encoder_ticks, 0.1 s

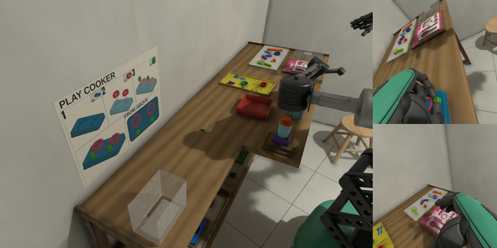R joints 7 59 54 143 68 -90 85, 430 -342 306, 60 48 -64, 69 -72 10, 96, tips 15 -12 123, 21 106 124, 4 106 125, -13 107 122, -28 104 102. L joints 98 22 -94 104 62 -55 41, 483 -108 27, -1 -1 -100, -65 76 0, 3, tips 19 -33 106, 20 -57 108, 7 -45 62, -10 -43 56, -22 -42 51. Torso joints 165. Base. Camera 48 1012 650, 61 -53 -60, -66 -75 0
2133,2721,2668,3671,2817,1027,3021,96,15,-12,123,21,106,124,4,106,125,-13,107,122,-28,104,102,3168,2298,981,3230,2750,1420,2517,3,19,-33,106,20,-57,108,7,-45,62,-10,-43,56,-22,-42,51,165,0,0,2048

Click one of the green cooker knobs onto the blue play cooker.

2133,2721,2667,3671,2817,1027,3021,96,15,-12,123,21,106,124,4,106,125,-13,107,122,-28,104,102,3166,2301,980,3231,2750,1422,2515,0,20,-40,103,20,-50,105,7,-45,63,-11,-43,56,-22,-42,50,165,0,0,2048
